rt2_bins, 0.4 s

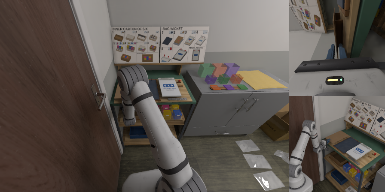R 673 186 38, 99 12 0, 0 -1 -100, 14. Base. Camera 7 136 628, 74 -12 -66, -16 -99 0

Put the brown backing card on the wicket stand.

0 128 128 128 128 128 128 254 128 128 128
